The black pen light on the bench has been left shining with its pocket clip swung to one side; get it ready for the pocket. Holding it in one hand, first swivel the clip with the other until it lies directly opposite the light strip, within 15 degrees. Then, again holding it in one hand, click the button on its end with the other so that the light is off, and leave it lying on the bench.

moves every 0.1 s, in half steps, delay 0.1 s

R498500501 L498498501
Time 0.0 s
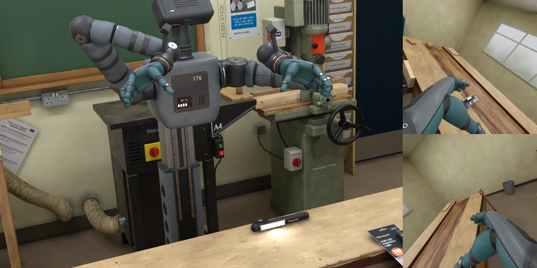C517 R456580627526543414404500471096t515488623i521606624m504606625r487607622l472604602e407541675 L560584633489539408401502513096t515512623i521394624m504394625r487393622l472396602e581600721

Rm500498500
Ri498500500m500481499r500489501l500498501
Ri496500500m500456485r500458494l502476507 L498500504
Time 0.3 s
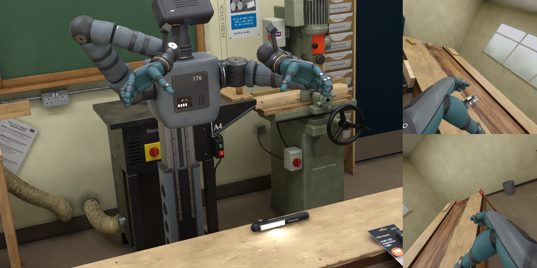C517 R456580627526544414404500471096t515488623i521606624m504604625r487606622l472604602e408541675 L560584633489539409401501513096t515512623i521394624m504394625r487393622l472396602e581600721

Ri495500500m502446462r502437467l506446496
Rm502461457r503451448l507440468
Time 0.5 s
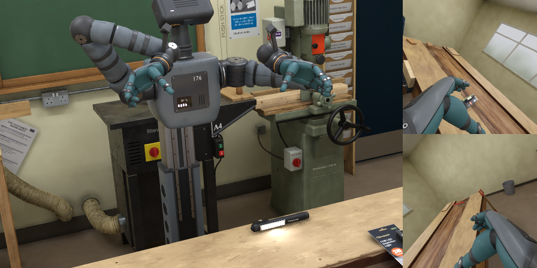C517 R456580627526544414404500471085t515488623i518605624m504570616r487575619l473587608e408541675 L560585633489539409401502513096t515512623i521394624m504394625r487393622l472396602e581600721

Ri498500500m502484470r502479458l505464455
Rl501490466
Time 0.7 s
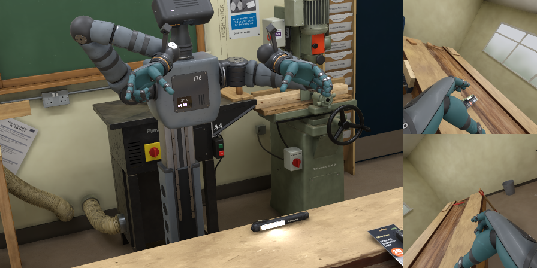C517 R456580627526544414404500471072t515488623i516604624m506545584r490540579l478540585e408541675 L560585633489539408401502513096t515512623i521394624m504394625r487393622l472396602e581600721

Rm500499494
Ri500499500m500500496r500501495l500501494 Lr500501500
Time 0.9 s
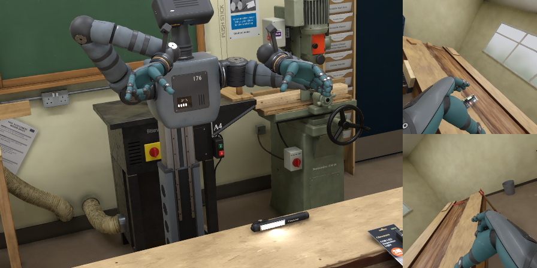C517 R456580627526544414404500471072t515488623i515605624m506544578r490539570l478538564e408541675 L560585633489539408401501513096t515512623i521394624m504394625r487393622l472396602e581600721

R503504498501494502500t500506501i500494501 L495506496502504499500t500494501i500506501m500506500r500506500l500504502
R512512486502486503500t500511501i500489501 L490516485504510495500t500489501i500511501m500512500r500512500l500509504
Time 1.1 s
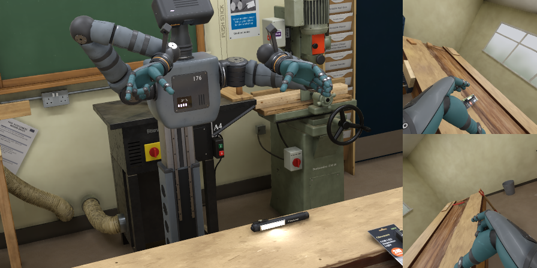C517 R456580627526544414404500471071t515488623i515604624m506544575r490540568l478539561e408541675 L560585633489539409401502513096t515512623i521395624m504394625r487394622l472396602e581600721

R522522475505478507500t500512501i500486501 L486528476509514492500t500488501i500512501m500512500r500512500
R530528467504470509500t500513500i500487500 L480538468510520490500t500488500i500512500m500512500r500512500l500504502
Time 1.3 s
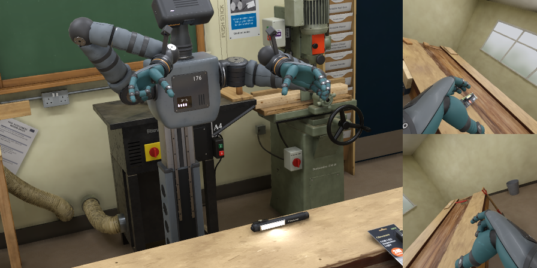C517 R459582624531545416407498464058t515496624i515596625m506544575r490540566l478539560e407542674 L559587631485541410402504518085t515503624i521404626m504403625r487403622l472402605e581601721

R533532463505466511500t500505500i500494500 L479542466512522489500t500488500i500511500m500512500r500512500l501506503
R533532463507466510500t500506500i500497500e480542465 L480542468512522489500t500489500i500510500m500512500r500511500l501511503
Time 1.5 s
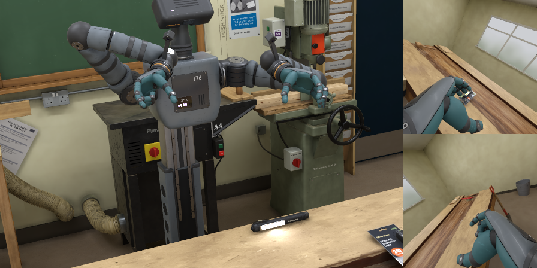C517 R463586620539548422412495453047t515504624i515587625m506544575r490540566l478539560e406544671 L557592626480546414404506526071t515496624i521411626m504410625r488410622l472404606e580602720

R535530463507466510500t500505500i500495500m500500499e477552460 L480542468512522489500i500502500m500502500r500505500
R534530462505466511500t500513500i500487500m500500497r500500498l500500498e480552465 L480544468511522488500t501480498i500509499m500504499r500503500l500507500
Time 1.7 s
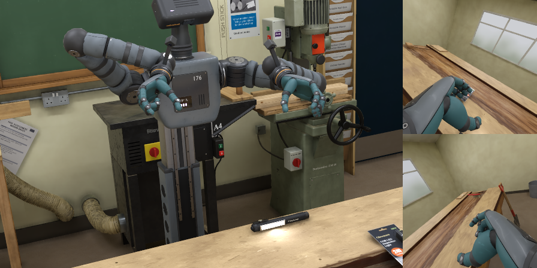C517 R467590616547552429419494442044t515506624i515586625m506544575r490540566l478539560e403549668 L554597623475551418406509534057t515489624i521417626m504417625r488417622l473413609e580603720

R534530462504466509500t500502500i500498500m500499500r501500500l501500500e483542475 L481544469511522488500t500498500i500503500m500502500
R535530463504466509500t500498500i500505500m500500501r500500501 L482542471512522489500t501488498i500509499m500507499
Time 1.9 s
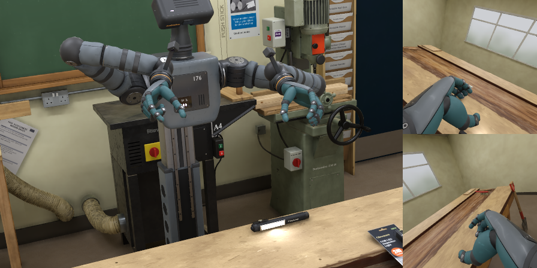C517 R472593612553556437428492432033t515513624i515578625m506544573r490540565l478539559e401554664 L552603619470556423410512543045t516479624i521421625m504418625r488418622l473417609e579605718

R535530463507466510500r500500501l500500501e491536480 L483544473512522489500t499508500i500498500m500501500
R537530462507466510500e493542476 L483544473512522489500
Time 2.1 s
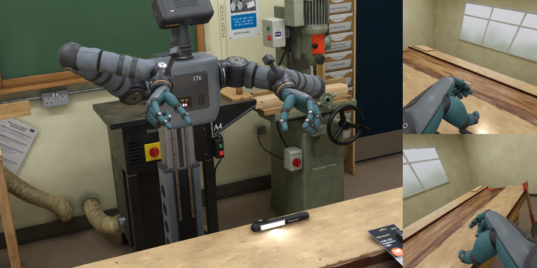C517 R476597608559559445437490423039t515510624i515584625m506543574r490540566l479539559e399558662 L550608616466561428415513551040t516478624i521424625m504422625r488419622l473417609e579605717

R536530460505466511500 L485546471512522489500
R536532460505466511500 L483546473512522489500
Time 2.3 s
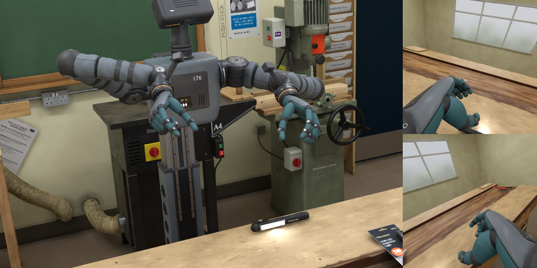C517 R480601603563563455448490415041t515509624i515585625m506544574r490540566l479539560e398562659 L548613612463566434420514559049t515485624i521421625m504420625r488419622l473417609e578606716

R537530462506466508500 L486546476512522489500
R540530463506466508500e518522477 L486544476512522489500
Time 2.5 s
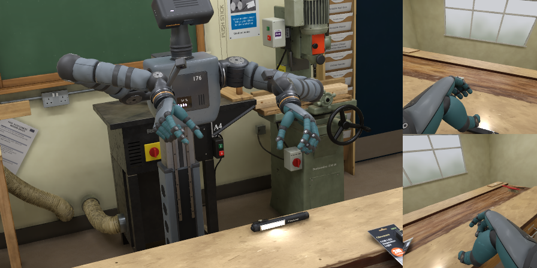C517 R485605599565567465460490409041t515508624i515585625m506544574r490540566l478539560e399565658 L546619609460570441426514566051t515486624i521420625m504420625r488419622l473417609e577607713

R539530461507466510500e526522475 L487544478511522488500
R539532461508466511500 L487548478511522488500
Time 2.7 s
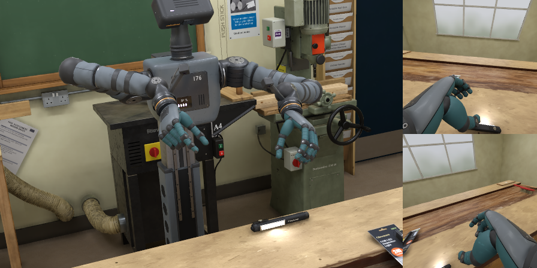C517 R489609595567570475473491404041t515508624i515585625m506544574r490540566l478539560e400567655 L545624606459575448433514573051t515487624i521420625m504420625r488419622l473417609e575607711

R540530463507466510500 L487548478512522489500
R541530461504468509500e551516472 L486546480510522490500e482496471
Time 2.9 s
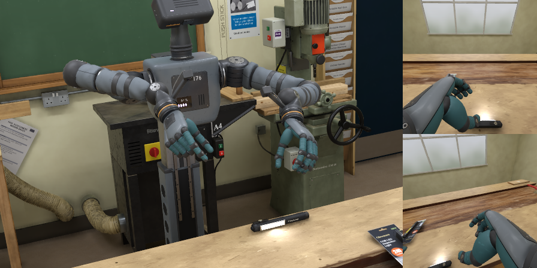C517 R493613591566574486486494401041t515508624i515585625m506544574r490540566l478539560e404568653 L543630604458579455440513579051t515487624i521420625m504420625r488419622l473417609e574608709

R541528461504468509500e556528468 L489546484510520490500
R541526464507468510500e560540468 L490548485512520489500
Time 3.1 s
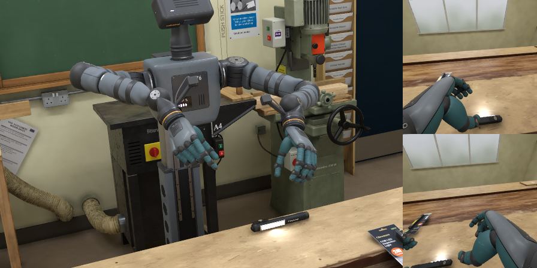C517 R498616586564577495499495400041t515508624i515585625m506544574r490540566l478539560e409570650 L542635602457582462448512585051t515487624i521420625m504420625r488419622l473417609e572607706

R541524464504468509500e565556467 L489548484511522488500
R539528465504468509500e574566470 L490546485509520489500
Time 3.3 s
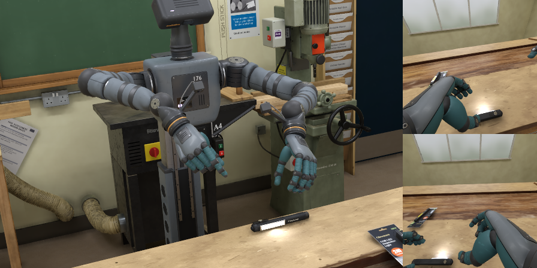C517 R502619582561579505511498401041t515508624i515585625m506544574r490540566l478539560e415574647 L541641600458586470455509589051t515487624i521420625m504420625r488419622l473417609e570607703

R533528470504470509500e582566477 L492542489510518490500
R527520479502476506500e578546490 L494532495507514493500
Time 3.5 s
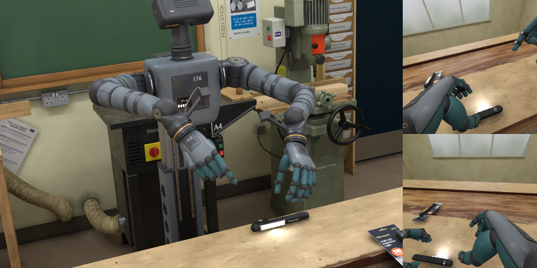C517 R506623578557581514523501403041t515508624i515585625m506544574r490540566l478539560e422581644 L540646598459588476463508592051t515487624i521420625m504420625r488419622l473417609e567608699

R516514489501484504500e567528498 L494520499504510495500
R508504497500492503500e546520500 L497512502503506498500
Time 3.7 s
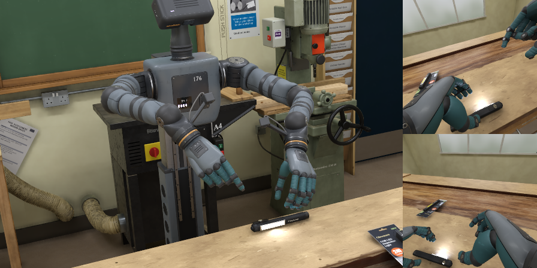C517 R509625576554582520531503405041t515508624i515585625m506544574r490540566l478539560e430586642 L539650597460590481468506594051t515487624i521420625m504420625r488419622l473417609e565608697

R502502503 L498504504502502499500
L498500504
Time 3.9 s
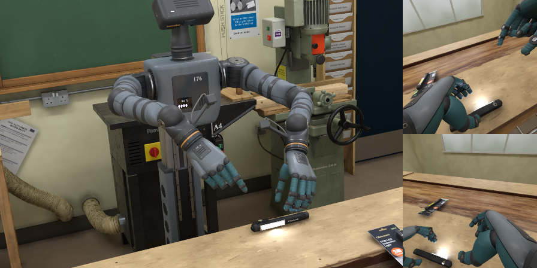C517 R510626575553582521533503406041t515508624i515586625m506544574r490540566l478539560e434588642 L539651597461590482469505595051t515487624i521420625m504420625r488419622l473417609e564609696

R498498504
R498498504500500500500
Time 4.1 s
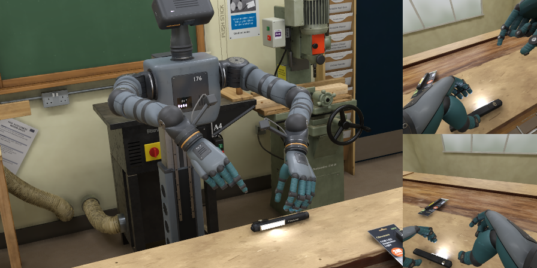C517 R510626575553582521533503406041t515508624i515585625m506544574r490540566l478539560e435588642 L539651597461590482469505595051t515487624i521420625m504420625r488419622l473417609e563609696

hold
hold
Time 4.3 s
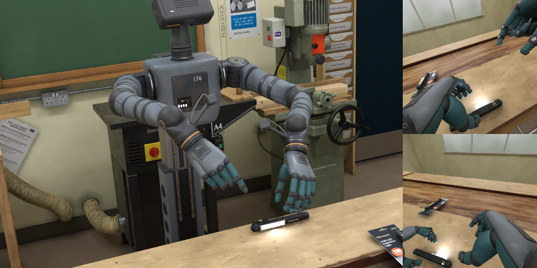C517 R510626575553582521533503406041t515508624i515585625m506544574r490540566l478539560e435588642 L539651597461590482469505595051t515487624i521420625m504420625r488419622l473417609e563609696

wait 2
R496498508 L499498506
R495496511 L497496507
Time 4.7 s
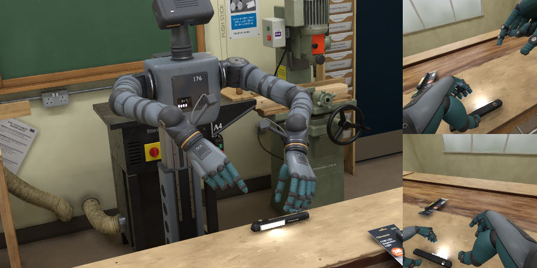C517 R510626575553582521533503406041t515508624i515585625m506544574r490540566l478539560e435588642 L539651597461590482469505595051t515487624i521420625m504420625r488419622l473417609e563609696

R497496509
hold
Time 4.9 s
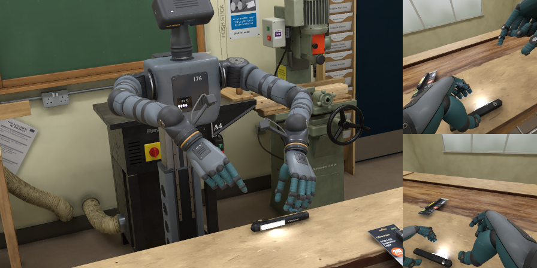C517 R510626575553582521533503406041t515508624i515585625m506544574r490540566l478539560e434588642 L539651597461590482469505595051t515487624i521420625m504420625r488419622l473417609e564609696

hold
L488512504504500488500t500496500i500504500m500503500r500504500l500506500
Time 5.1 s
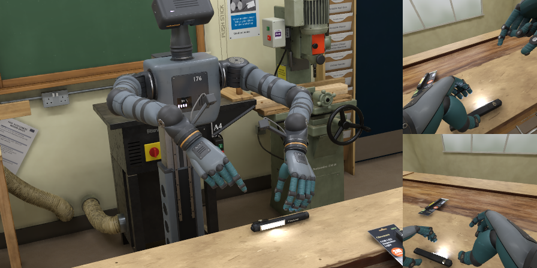C517 R509625576553582521533503406041t515508624i515585625m506544574r490540566l478539560e434587642 L539651597461590482469505595051t515487624i521420625m504420625r488419622l473417609e564609696

L478526503507498478500t500495500i500505500m500504500r500505500l500507500
L472532502507498475500i500505500m500504500r500505500l500506500
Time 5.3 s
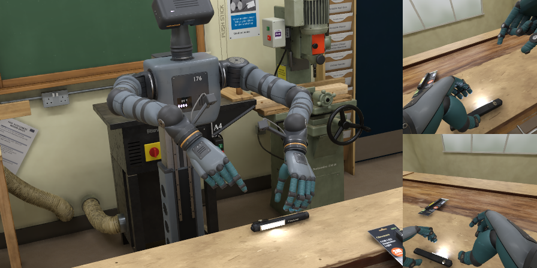C517 R510625576553582521533503406041t515508624i515585625m506544574r490540566l478539560e434587642 L538652598464592484469505595050t515486624i521421625m504421625r488420622l473419609e563608695

L473536504508498477500t500496500i500505500m500504500r500505500l500506500
L481534504505498482500i500504500m500504500r500505500l500506500
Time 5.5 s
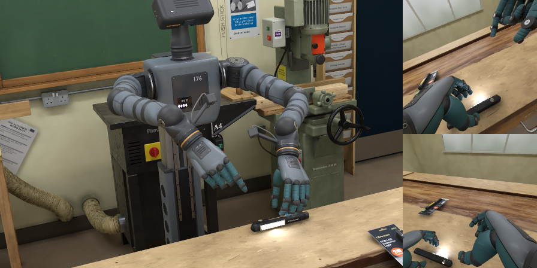C517 R510625576553582521533503406041t515508624i515585625m506544574r490540566l478539560e434587642 L536656597473595486469505595043t515482624i521425625m504424625r488423622l472424609e561608693

L488530504504498488500t500497500i500505500m500504500r500505500l500506500
L493524505503500493500t500497500i500504500m500504500r500505500l500505500
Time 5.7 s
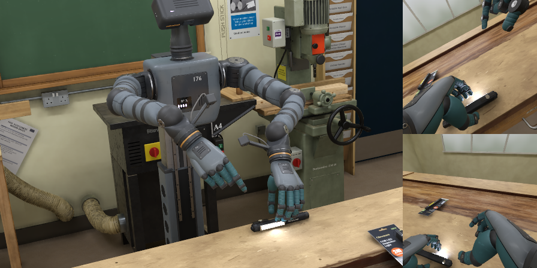C517 R509625575553582521533503406041t515508624i515585625m506544574r490540566l478539560e434587642 L534660597480597488469505595039t515481624i521428625m504426625r488427622l472428609e558609691

L496518505t500497500i500504500m500504500r500505500l500505500
Lt500497500i500504500m500504500r500505500l500505500
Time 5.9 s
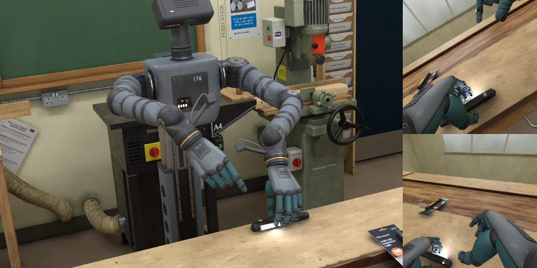C517 R510625576553582521533503406041t515508624i515585625m506544574r490540566l478539560e434587642 L533663598483598489469505595034t515479624i521430625m504429625r488430622l472431609e556610690

Lt500497500i500504500m500504500r500505500l500505500
Lt500496500i500504500m500504500r500505500l500504500
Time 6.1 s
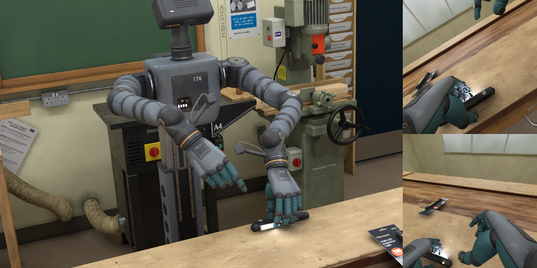C517 R510625576553582521533503406041t515508624i515585625m506544574r490540566l478539560e434587642 L533664598483598489469505595030t515477624i521433625m504431625r488433622l472434609e556611691

Lt500496500i500505500m500504500r500505500l500504500
Lt500496500i500505500m500504500r500505500l500504500
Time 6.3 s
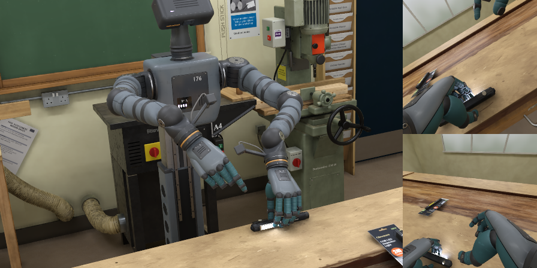C517 R510625576553582521533503406041t515508624i515585625m506544574r490540566l478539560e434587642 L533664598483598489469505595026t515475624i521435625m504434625r488436622l472437609e556611691

Lt500496500i500505500m500504500r500505500l500504500
Lt500496500i500505500m500504500r500505500l500504500
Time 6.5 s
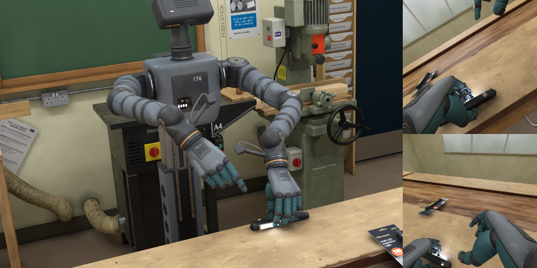C517 R510625576553582521533503406041t515508624i515585625m506544574r490540566l478539560e434587642 L533664598483598489469505595020t515473624i521438625m504436625r488439622l472440609e556611691

Lt500501500i500501500m500504500r500501500l501504500
Lm500504500l501505500
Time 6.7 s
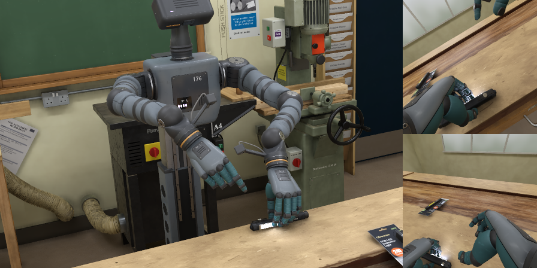C517 R510625576553582521533503406041t515508624i515585625m506544574r490540566l478539560e434587642 L533664598483598489469505595018t515472624i521440626m504439625r487442622l472442609e556611691

Lm500504501
R500498507 L500496503m500504500l500499500
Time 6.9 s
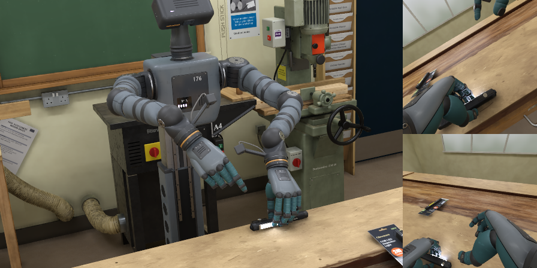C517 R510625576553582521533503406041t515508624i515585625m506544574r490540566l478539560e434587642 L533664598483598489469505595018t515474624i521440626m504441625r488442622l472445609e556611691

R507496517 L500482503t500497500i500501500m499500500r500501500l500499500
R514496527 L501462502500500503500t500489498i500505499m500501499r500502499
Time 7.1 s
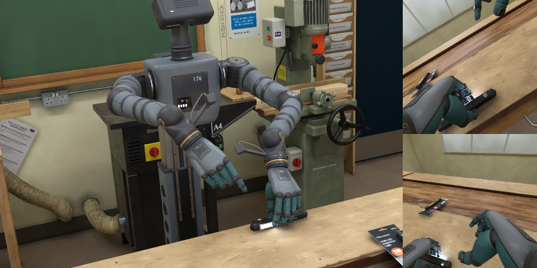C517 R510625576553582521533503406041t515508624i515585625m506544574r490540566l478539560e434587642 L533664598483598489469505595018t515475624i521440626m504443626r488442622l472446609e556611691

R522496538 L505444494498502511500t501482495i500509497m500503497r500503499
R528498544 L508436487498504521500t502479494i499511496m501506497l500501500
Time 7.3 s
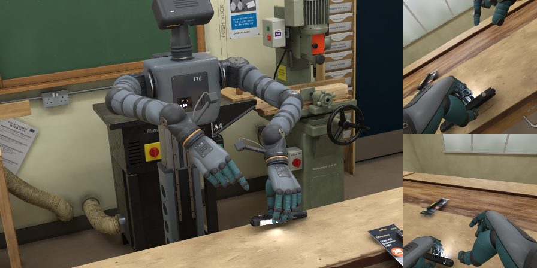C517 R511625578553582521533503406041t515508624i515585625m506544574r490540566l478539560e433586642 L533660597482598489469505595016t515473624i521441626m504442626r488443622l472445609e557609691

R532504543 L512440482498506528500
R532512539 L512452479497508531500t501480494i499512496m501507497r500502499
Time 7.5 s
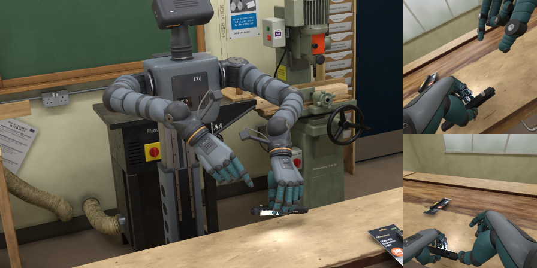C517 R514625582553582521533503406041t515508624i515585625m506544574r490540566l478539560e431585642 L534653595475596489470503595015t515471624i521441626m504442625r487443621l472445609e557607690

R529516531 L511466480497508527500t501480494m500507497l501501500
R523518523 L509476484496506522500
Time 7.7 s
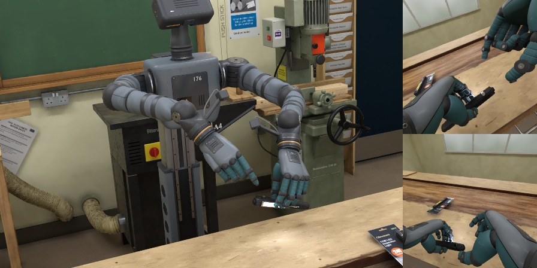C517 R518626586553582521533503406041t515508624i515585625m506544574r490540566l478539560e432584643 L535647593463592489472500596014t516471624i521441626m504442625r487443621l472446609e556606689

R517518517 L506484491498504518500
R511514512 L502490496499502513500
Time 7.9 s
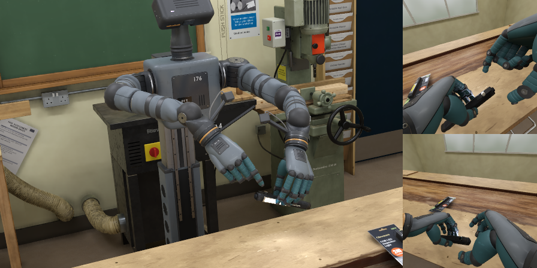C517 R521628588553582521533503406041t515508624i515585625m506544574r490540566l478539560e433584643 L536645590454588489475499597014t516471624i521442626m504443625r487444621l473446609e553605687

R504508509 L500494500497502507500
R502504506
